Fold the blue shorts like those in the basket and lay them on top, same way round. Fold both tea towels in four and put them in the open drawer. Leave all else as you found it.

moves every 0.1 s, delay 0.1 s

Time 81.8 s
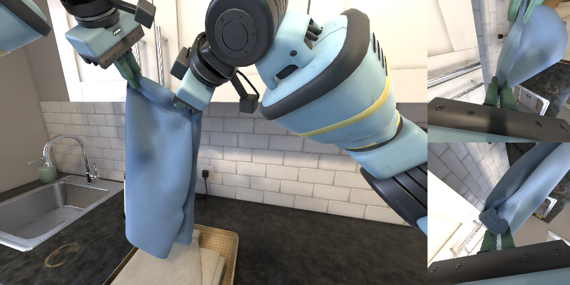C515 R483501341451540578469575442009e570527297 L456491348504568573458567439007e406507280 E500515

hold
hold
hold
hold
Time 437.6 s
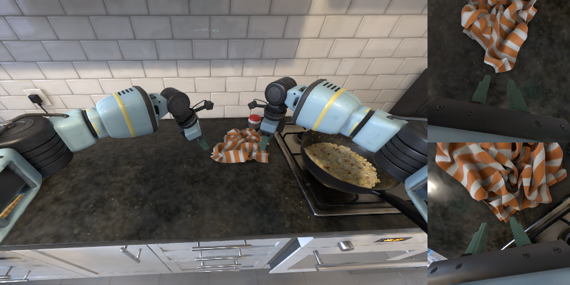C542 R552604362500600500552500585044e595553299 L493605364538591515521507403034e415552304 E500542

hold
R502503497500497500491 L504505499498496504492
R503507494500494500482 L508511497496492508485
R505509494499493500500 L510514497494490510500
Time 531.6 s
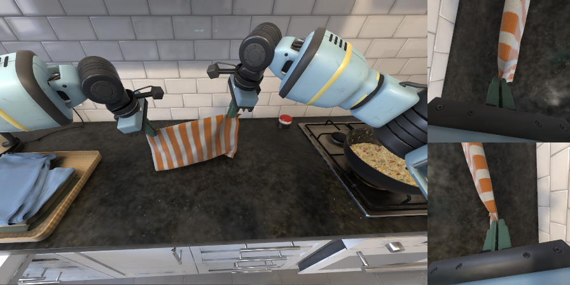C542 R516568359483593534489464593002e588538301 L452580351515592537512535407003e382533285 E500542

R500488497500503501500 L500497505500504500500
R500491497500503500500 L500498504500503500500
R499494496500503500500 L500498504501503501500
R500497496500503500500 L500498503501503501500
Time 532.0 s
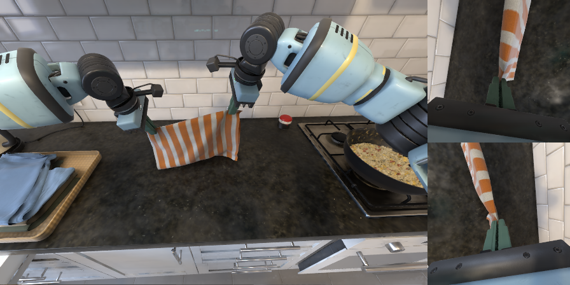C542 R516564358484592535493464593002e587536301 L452579353517592536507535407003e383533286 E500542

R501499497500503500500 L500499502500503500500
R501501496500503500500 L500500502500503500500
R501504496500503500500 L500501502500502500500
R501506496 L500502501500502500500
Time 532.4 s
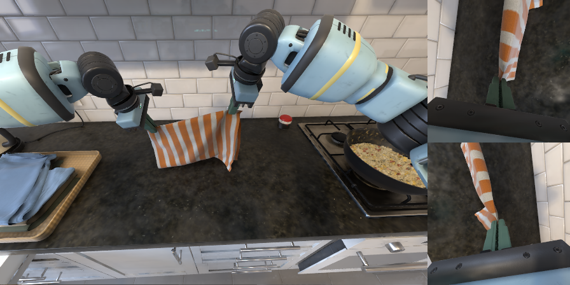C542 R516563356485592536497464593002e588536301 L452579354518592536503536407003e383533286 E500542

R501508495499502500500 L500503500500503500500
R502509495499503500500 L500503500
R502506497500502500500 L500502500500501500500
hold
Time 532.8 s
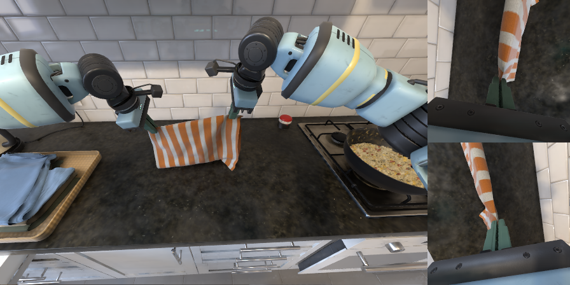C542 R516567354486593535501464593002e589538300 L452580355519592535500536407003e383534286 E500542

hold
hold
hold
hold
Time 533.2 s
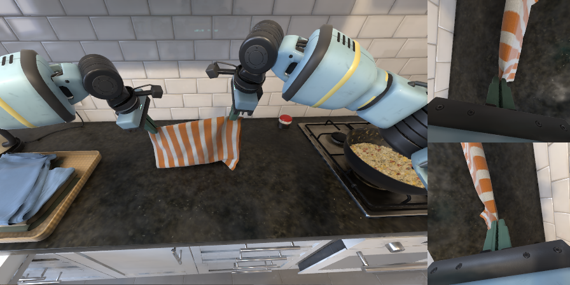C542 R517567354486592536501464593002e589538300 L452580354519592535500536407003e383534286 E500542

hold
hold
hold
hold
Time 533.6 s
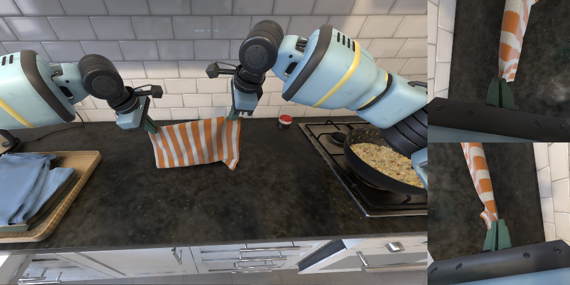C542 R517567354486592536501464593002e589538300 L452580354519592535500536407003e383534286 E500542

hold
hold
hold
R500500499 L500500499
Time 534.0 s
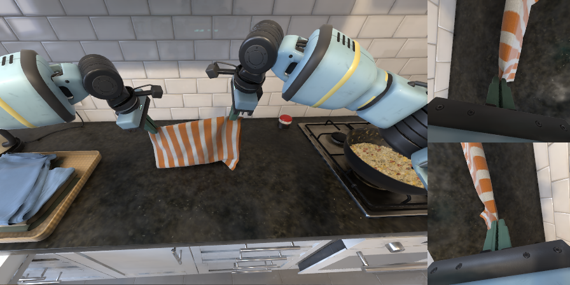C542 R516567354486592536501464593002e589538300 L452580354519592535500536407003e383534286 E500542

R500501496 L500500495
R501502492501500499500e504497499 L500501490
R501504488501500498500e505497498 L500501486501500501500e494497494
R501505486 L501502485
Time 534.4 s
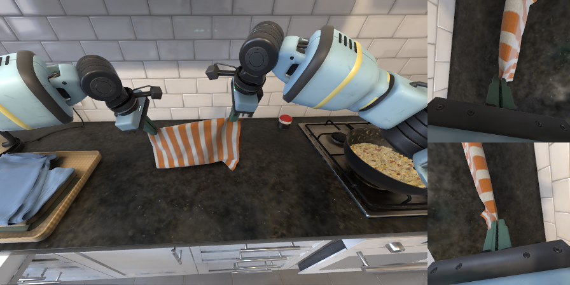C542 R517567351487592536500463593002e591537300 L452581351519592535500536407003e381534284 E500542

R502506486501500499500 L501502485501499501500
R502509485500500498500 L501506484
R502511482501501498500 L502508483501500500500
R502514479502502499500 L501511482502501501500
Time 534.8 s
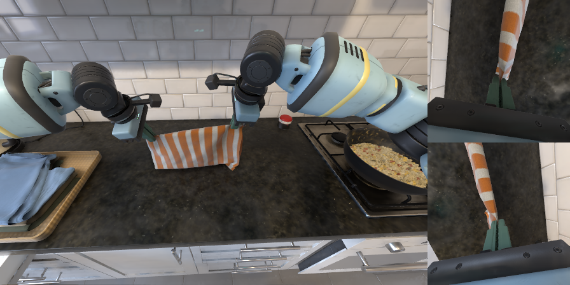C542 R517571345490592537499462593002e593539299 L452582345517591537500537407003e378534282 E500542

R502518478502502499500 L501515481502501501500
R502520479502501499500 L502516482502501501500
R502520481502501499500 L502516484502501501500
R502519482502502499500 L502516485502501501500
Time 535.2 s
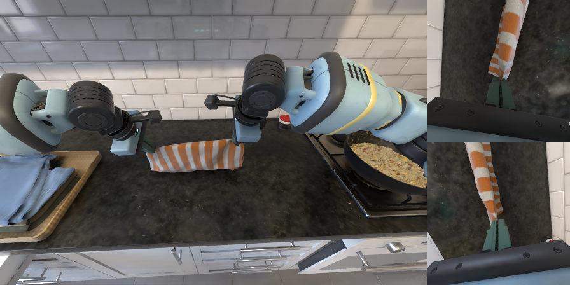C542 R518579336492591541501459591002e597543298 L453589337516590540499540409003e376537280 E500542

R502519483502502499500 L501515486502501501500
R502520483502502499500 L501515486502501501500e497503497
R502520484e503506499 L501515487503501502500
R502521484502502500500 L501515487
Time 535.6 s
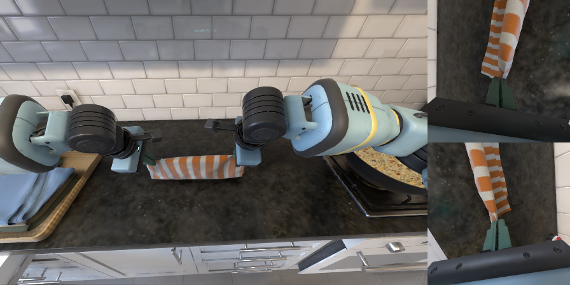C542 R519587328494590544503456590002e598546297 L454595331515589543497544410003e374539278 E500542

R501521484502502500500 L501516487502501501500
R501522483502501499500 L501517487502501501500
R501524483502501499500 L501518486503501501500
R501525483502501500500 L501518486503500501500
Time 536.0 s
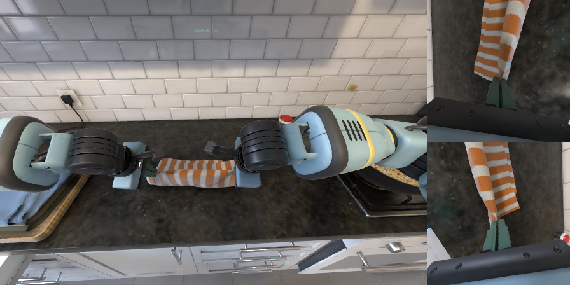C542 R519597321496588547505453588002e598551297 L454602325514588546495547412003e373543278 E500542

R501526484502501500500 L501518486502500501500
R501525485502502500500 L501517488502501501500
R501516490 L500510493
R500505496501500500500
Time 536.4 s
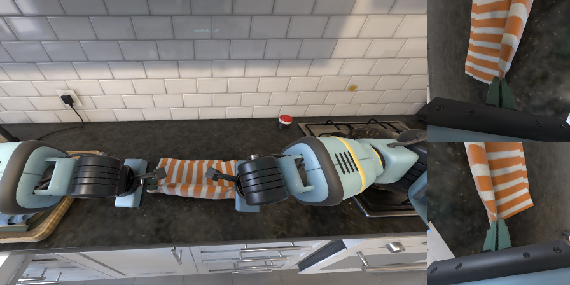C542 R519608315497587550507451587002e597558297 L454610319513586549493550413003e373547278 E500542

R500500500 L500500500
hold
hold
hold
hold
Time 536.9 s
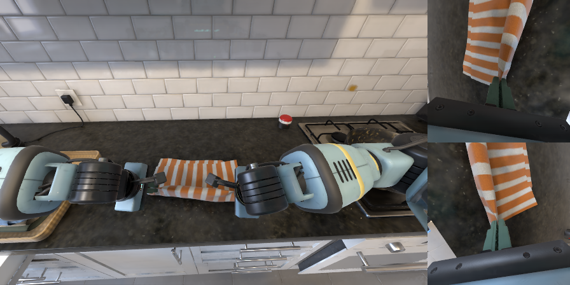C542 R519608314497586550506450586002e597558297 L454610319513586549493550413003e373547278 E500542

R500500501 L500501500
hold
L500500500500500501500
hold
hold
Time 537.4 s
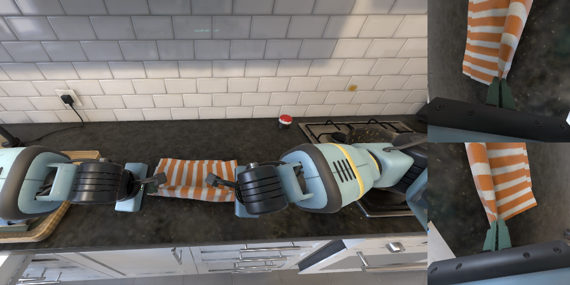C542 R519608315497586550506450586002e597558297 L454610319512587549493550413003e373547278 E500542

hold
hold
R500508491498501500500 L499506494499500500500
R500516483496502501500 L499512488497501501500
R500517482496502501500 L499513487496501501500e501501501
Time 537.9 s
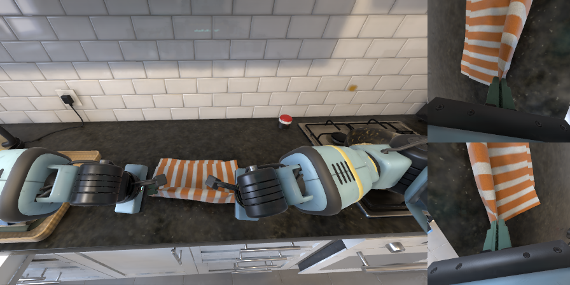C542 R519611311497588548508453588002e597561297 L454613317512588547492548412003e373548278 E500542

R500514485496502500500 L500511489496501501500
R500513488496501500500 L500510491496501501500
R500512490496501500500 L500510493496501501500
R500509492497501500500 L500508494497501501500
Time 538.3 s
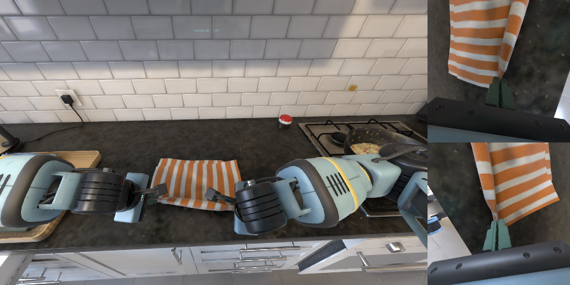C542 R519617306497590543510458590002e596565296 L454617313511590541490542410003e374549278 E500542

R500508493497501500500e499502500 L500507495497501500500
R500507495497501501500 L500506496497501500500
R500505497497501501500 L500506497497500500500
R500503498
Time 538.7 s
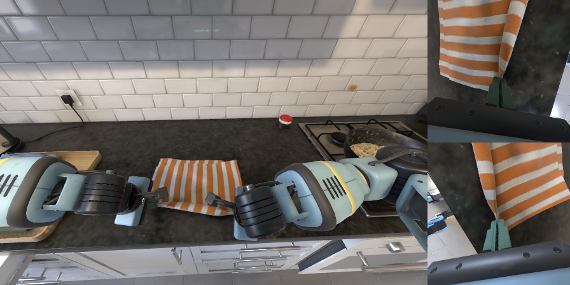C542 R519620303497592539511462592002e596566296 L454620311512592537490538408003e374550279 E500542

R500501500
hold
hold
R500500500499500500510 L500500500499500501510
R500500500499500500518 L500500500499501501517
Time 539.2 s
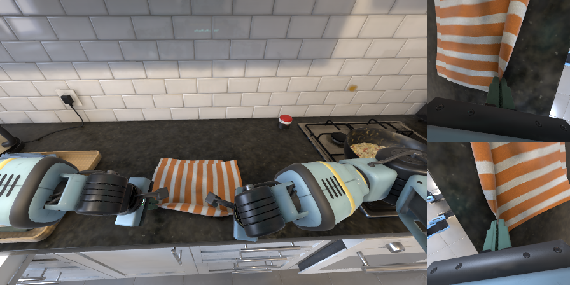C542 R519620303497593538511463592006e596566296 L454621311511593536490537408012e374550279 E500542

hold
R500499500500500500510 L499499500499500500510
R500499500499500500500
R500498500499500499510 L500498500500500500509
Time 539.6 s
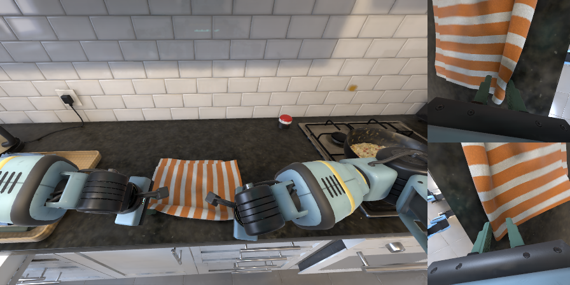C542 R519620303497593537511463592030e596566296 L454620311511593535489536407030e374549279 E500542

L500498500499500500500
R500497499499499500507 L500497499499500500508
R501493497498499501500 L499493497498500500500
R502487495497500501508 L498487494497500500508
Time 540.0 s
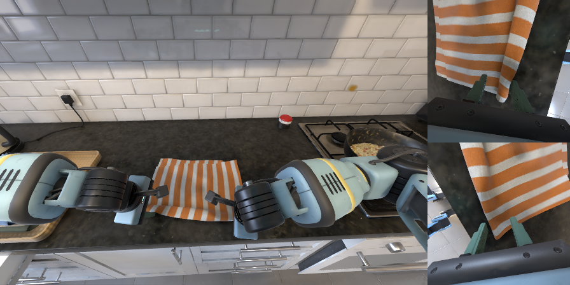C542 R519618303497593535510465593047e597565296 L454619310511594533489535407047e374548279 E500542

R503482493497500501500 L496481493497500499500
R504478493497499502504 L495477494496501499503
R505476496495499502500 L495476497495500500500
R506476500494499501503 L495476501494499500504
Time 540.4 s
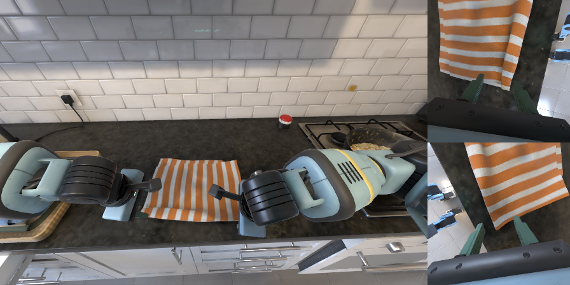C542 R521609300494595530511471595059e600560296 L452609308512595528489529405058e371543275 E500542

R507475505494499501500 L493475504494499500500
R508474508494499501504 L490474506494499500504
R509473511494498501500 L489473509494499500500e496486493
R509473512494499501500 L489473510494499500500e498487495
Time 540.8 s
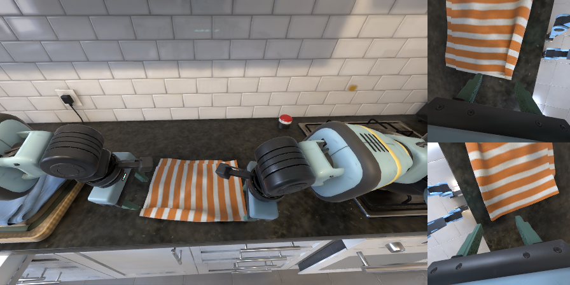C542 R524598303492597521509479597066e605553294 L448598310512597519490520403066e370538272 E500542

R506483509 L493483507e499492497
R502495503499500500500
L500500500500500500500
hold
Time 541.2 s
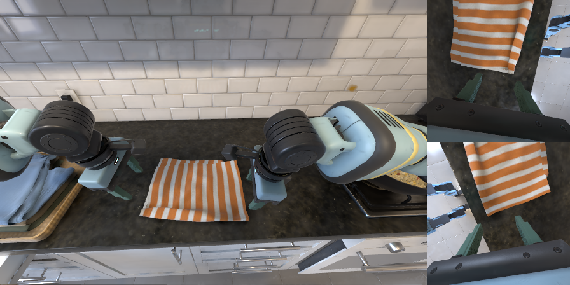C542 R526594305492598518509483598066e607551293 L446593312512598516491517402066e369536272 E500542

R500500500
hold
R497500500499503501500 L503500505499504500500
R492500499498510501500 L509500513498511501500
R489501499497515501500 L513501519497516502500
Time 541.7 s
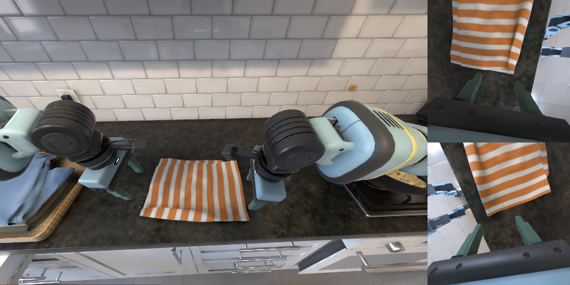C542 R525594305491598517512484598066e605551294 L447593314512598515486516402066e371536275 E500542

R488501500496516502500 L514501520496518502500
R488502499496516502500e487499507 L514500519496518502500
R487502499497516501500 L514500518497517502500
R487501499497515501500 L514500518497517502500
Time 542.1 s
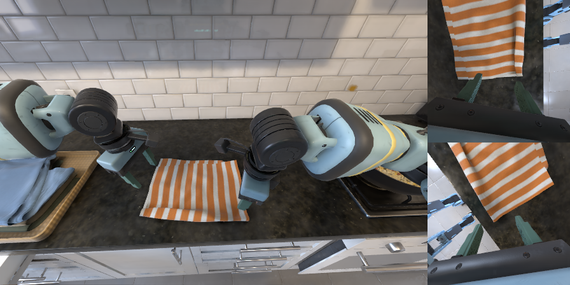C542 R520594304493599514536489593066e599551297 L453593322512599506460510409066e380535284 E500542

R487501499496515502500 L514500518497517501500e521497518
R487503499496516502500 L513500516497517501500
R486503500497516502500 L513500516497518502500
R485502500497516502500 L513500515497518502500
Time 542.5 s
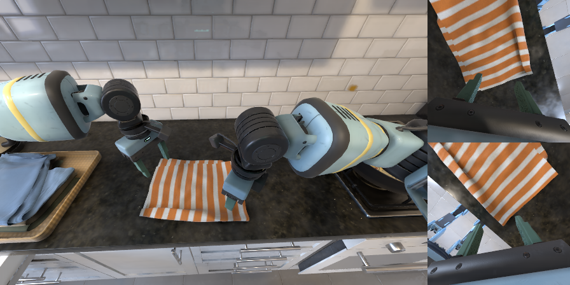C542 R514595304493599510557495582066e593552300 L459593329510599498438504422066e390535291 E500542

R486502500497516502500 L513500514497517502500
R486503500497515501500 L513501514498516502500
R485504500498514500500 L513502514500515501500
R485505501499514500500 L512503514501513500500
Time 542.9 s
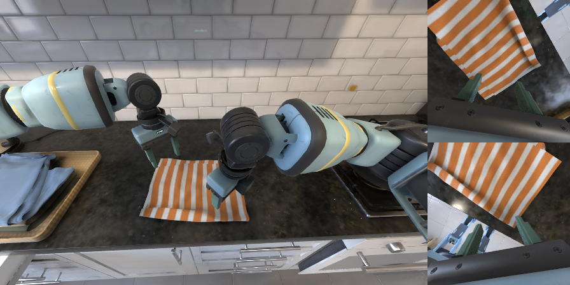C542 R507596304493599508575500566066e586554302 L465594335506599491420499440066e399536297 E500542

R485506501499514500500 L512505513502512500500e517500508
R485508501499514499500 L513508513502512501500
R485509502499514499500 L514509513502512501500
R485510502499514500500 L513512512501512500500
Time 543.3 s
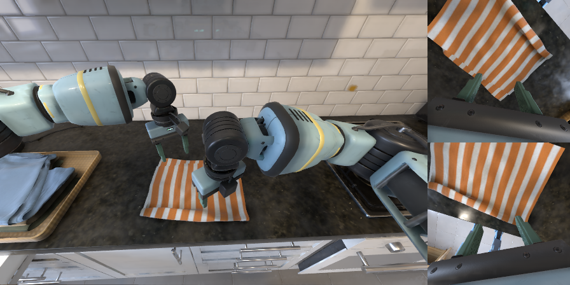C542 R501599305496600507587500549066e578556304 L471596341503600493410500456066e407538301 E500542

R485510502499514500500 L513512512501513500500
R484512501499514500500 L513514511502513500500
R484513501499514499500 L513515511502512500500
R484513502499514499500 L512516510502512501500
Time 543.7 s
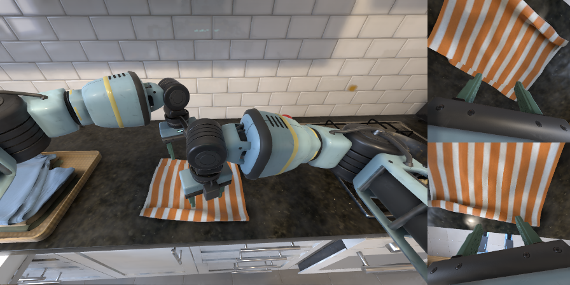C542 R494604306498600506596500529066e571559304 L477602346502600494403500474066e415541304 E500542

R483513502499514500500 L513517510502513501500
R483514502499514500500e483505500 L513518509501513500500
R483515503499514500500 L513518508501512500500
R487511503499511500500 L509514506501509500500
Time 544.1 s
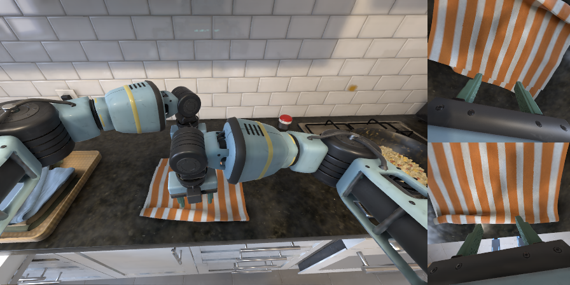C542 R487610307500600505600500508066e562561304 L482610350500600495400500493066e423546306 E500542

R494505501 L504507503501504500500
L501501501501501500500
R500500499
hold
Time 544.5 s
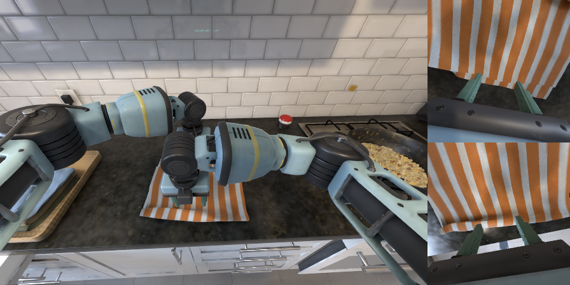C542 R484612308500600504600500501066e561562304 L484612351500600496400500500066e424547306 E500542

hold
R502507509 L501509499e501501500
R504513517 L502517497
R505515517 L503520497
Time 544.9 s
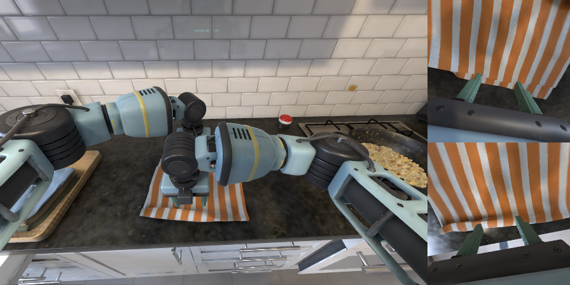C542 R485614310500600504600500501066e562564304 L484615351500600497400500499066e425548306 E500542

R503512512 L502517498
R501511505 L500513499
R500510501500500500500 L499511499
R500510499 L500510500
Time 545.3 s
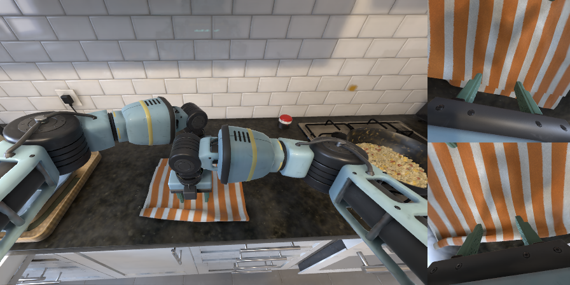C542 R486620314500600504600500501066e562566303 L485622350500600497400500499066e425552306 E500542

R501509499 L501509500
R501506499 L500506500
R500504498 L500504500
R500503496 L500502500
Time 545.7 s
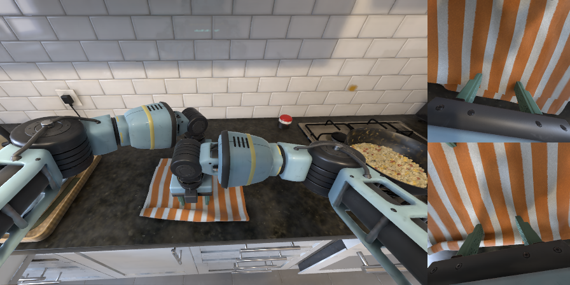C542 R486623314500600504600500501066e562568303 L485625350500600497400500499066e426553306 E500542

R500502495
R500501493
R500500491 L500502500
R500500490
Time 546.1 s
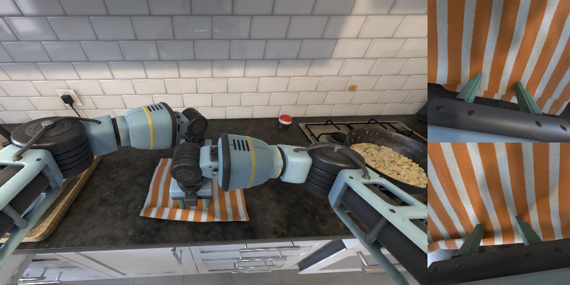C542 R486624311500600504600500501066e563569303 L485625350500600497400500499066e426553306 E500542

R501501491
R501501493
R500501495
R500501497
